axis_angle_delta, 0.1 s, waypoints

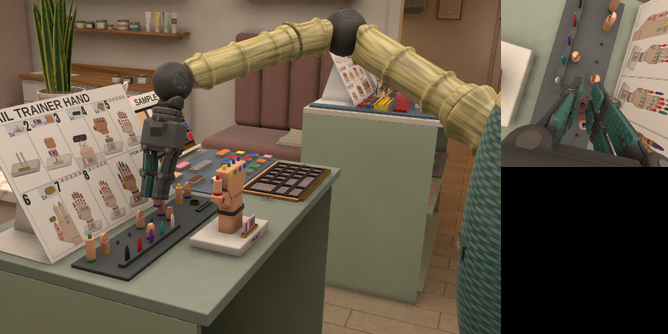R 797 -102 83, 6 34 -94, 99 -17 0, 16. Camera 367 899 481, 21 -93 -30, -97 -23 2

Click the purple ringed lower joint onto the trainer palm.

position: -1.9 -0.1 2.1; rotation: -0.52 0.86 -0.02 0.5; gripper: 0.0
